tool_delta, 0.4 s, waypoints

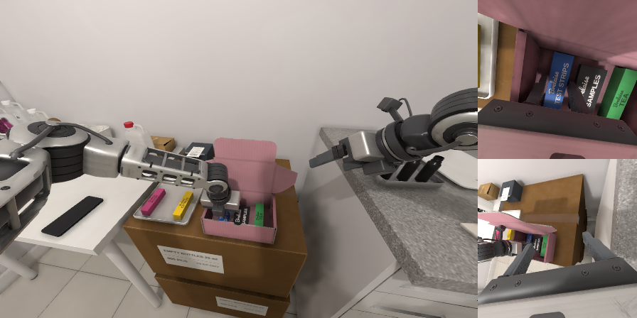R 229 228 318, -30 76 58, 96 23 19, 95. L -50 463 355, 4 97 24, 99 0 -16, 42. Base. Camera 1206, 0 55 83, 100 0 0

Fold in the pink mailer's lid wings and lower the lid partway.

R500500500 L513497413498501500500 B500500500
